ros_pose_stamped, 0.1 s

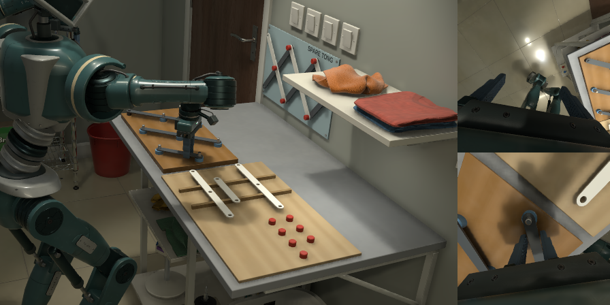R 379 -240 40, 0 0 -100, -91 -42 0, 27. L 331 358 253, 0 0 -100, 42 -91 0, 110. Base. Camera -916 -1443 862, 71 57 -42, 65 -76 7
right_pose: {position: {x: 0.3791, y: -0.2398, z: 0.0395}, orientation: {x: 0.844, y: -0.536, z: 0.000, w: 0.001}}
right_gripper: {position: 0.0269}
left_pose: {position: {x: 0.3305, y: 0.3583, z: 0.2532}, orientation: {x: -0.976, y: -0.217, z: -0.001, w: 0.000}}
left_gripper: {position: 0.1100}
base: {forward: 0.0000, left: 0.0000, turn_left: 0.000}

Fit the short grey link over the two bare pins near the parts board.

right_pose: {position: {x: 0.3790, y: -0.2398, z: 0.0397}, orientation: {x: 0.844, y: -0.536, z: 0.000, w: 0.001}}
right_gripper: {position: 0.0318}
left_pose: {position: {x: 0.3306, y: 0.3583, z: 0.2530}, orientation: {x: -0.976, y: -0.217, z: -0.001, w: 0.000}}
